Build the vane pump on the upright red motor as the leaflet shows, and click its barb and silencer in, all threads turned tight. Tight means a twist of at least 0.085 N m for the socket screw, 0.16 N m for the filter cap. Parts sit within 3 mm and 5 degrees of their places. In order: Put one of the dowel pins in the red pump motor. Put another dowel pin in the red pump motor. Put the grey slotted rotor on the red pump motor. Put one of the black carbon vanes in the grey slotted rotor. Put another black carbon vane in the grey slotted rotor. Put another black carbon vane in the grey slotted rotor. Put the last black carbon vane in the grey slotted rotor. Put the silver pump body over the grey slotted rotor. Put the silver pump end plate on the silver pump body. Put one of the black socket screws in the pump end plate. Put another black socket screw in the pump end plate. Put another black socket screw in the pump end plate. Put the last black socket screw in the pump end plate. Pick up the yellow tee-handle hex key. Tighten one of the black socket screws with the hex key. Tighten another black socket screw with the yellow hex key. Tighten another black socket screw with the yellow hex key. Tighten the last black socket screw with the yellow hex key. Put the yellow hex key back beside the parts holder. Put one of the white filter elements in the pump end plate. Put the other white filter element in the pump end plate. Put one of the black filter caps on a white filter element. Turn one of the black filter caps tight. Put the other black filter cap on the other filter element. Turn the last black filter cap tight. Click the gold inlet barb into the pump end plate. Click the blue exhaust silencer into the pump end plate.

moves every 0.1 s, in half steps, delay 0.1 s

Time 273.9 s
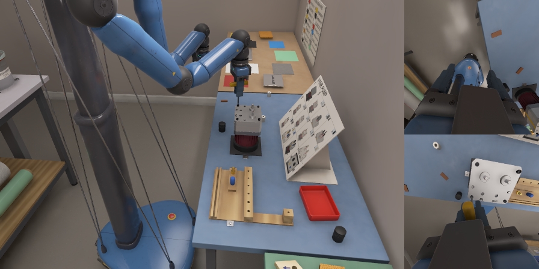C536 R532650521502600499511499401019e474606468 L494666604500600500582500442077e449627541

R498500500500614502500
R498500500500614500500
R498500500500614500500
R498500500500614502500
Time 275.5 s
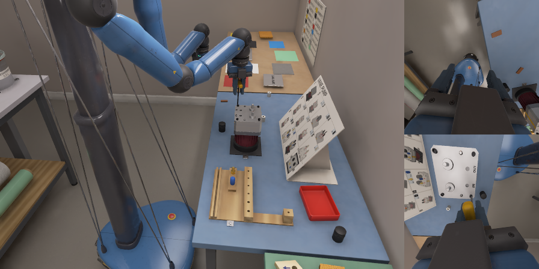C536 R532649521500600499403499477019e475605468 L493666604500600500582500442077e449627541

R500498500500386500500
R500500500500386500500
R500500500500386500500
R500498498500388500500
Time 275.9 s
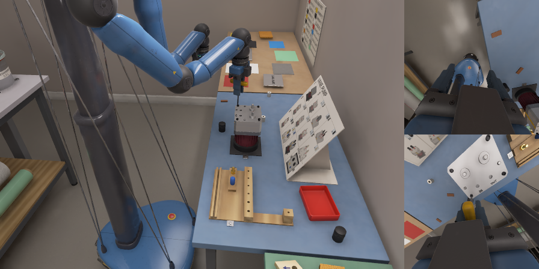C536 R532649521501600499456499410019e474606468 L493666604500600500582500442077e449627541

R500498498500388500500
R500500500500386500500
R500500500500386500500
R500500500500386500500
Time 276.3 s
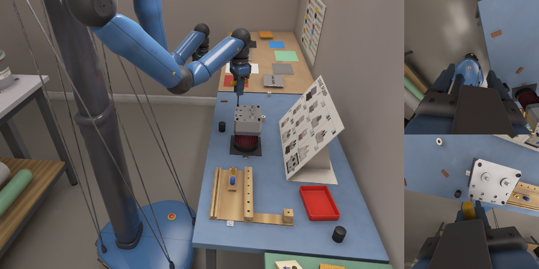C536 R532649521501600500540499408019e474606468 L493666604500600500582500442077e449627541

R498500500500386500500
R498498500500386500500
R500498500500388500500
R500500500500388500500
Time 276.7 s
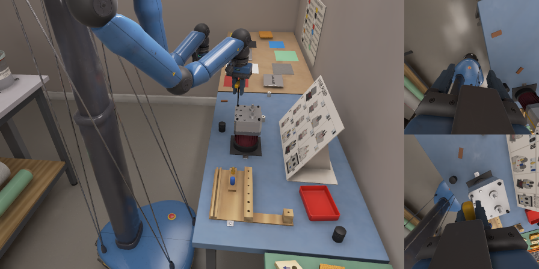C536 R532649521501600501596499472019e474606467 L493666604500600500582500442077e449627541

R500500498500386500500
R500498498500386500500
R500498500500386500500
R500500500500386500500
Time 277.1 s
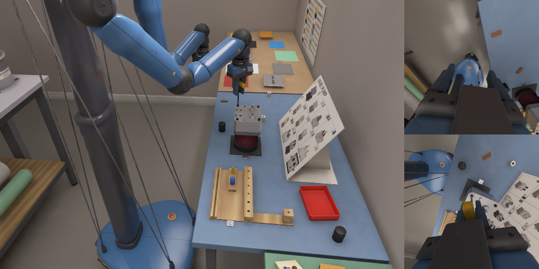C536 R532649521500600501583500556019e474606467 L493666604500600500582500442077e449627541

R500500500500388500500
R500502500500396500500
R498506500500434500500
R498508500
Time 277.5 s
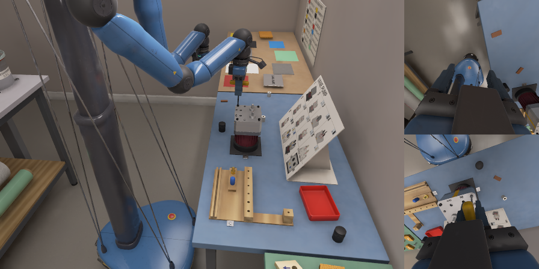C536 R532649521499600500513500599019e475606468 L493666604500600500582500442077e449627541

hold
R498502500502500500500
hold
hold
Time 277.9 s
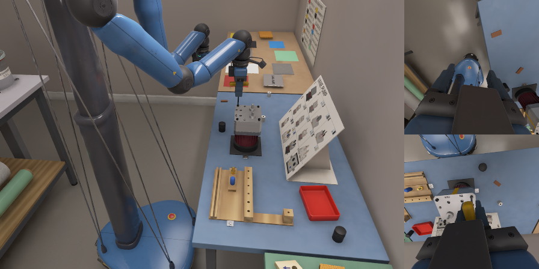C536 R532650521499600501503499600019e474606467 L493666604500600500582500442077e449627541

R500500500500548502500
R500500500500598502500
R498500500500614500500
R498500500500614500500
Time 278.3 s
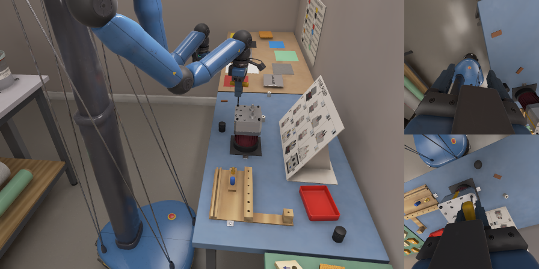C536 R532650521499600501539499592019e474606467 L493666604500600500582500442077e449627541

R498500500500614500500
R498500500500614502500
R498500500500614502500
R498500500500614502500
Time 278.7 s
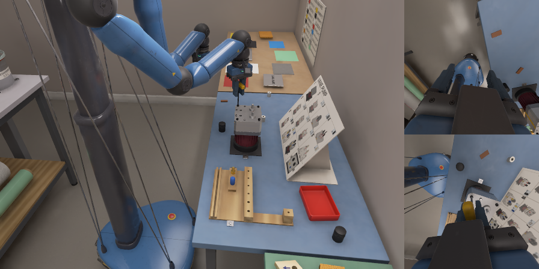C536 R532650521501600501596499529019e474607467 L493666604500600500582500442077e449627541

R498500500500614500500
R498500500500614500500
R498500500500614502500
R498500498500614502500
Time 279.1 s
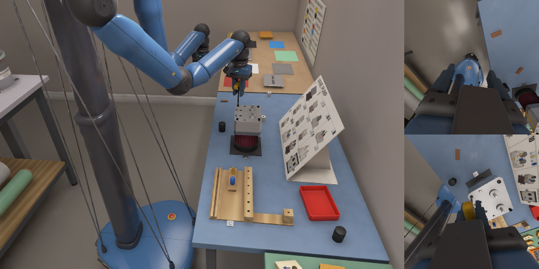C536 R532650521502600500583499445019e473607467 L493666604500600500582500442077e449627541

R498500498500614502500
R498500498500614502500
R498500498500616502500
R498500500500616502500
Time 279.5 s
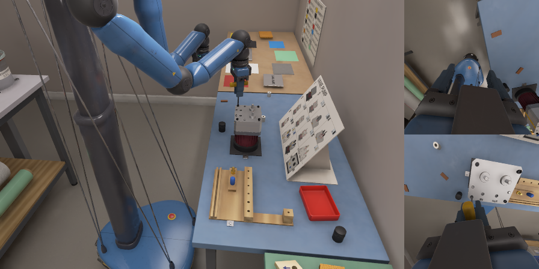C536 R532650521502600500510500401019e474606467 L494666604500600500582500442077e449627541

R498500500500614502500
R498500500500614500500
R496500501500614500500
R498500500500614502500
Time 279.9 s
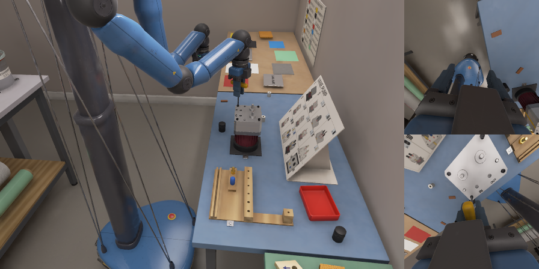C536 R532650521501600499430500429019e474606468 L493666604500600500582500442077e449627541

R498500500500614502500
R498500500500614500500
R498500500500614500500
R498500500502606500500
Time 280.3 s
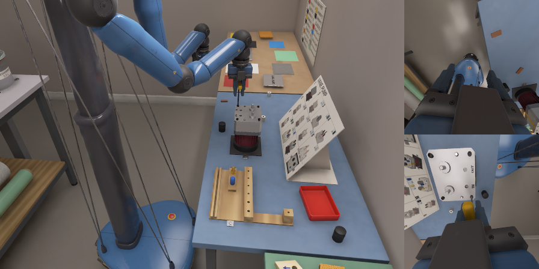C536 R532650521500600498400500509019e475606468 L493666604500600500582500442077e449627541

R498494500502562500500
R498490500500508502500
R498490500500450502500
R500496500500408500500
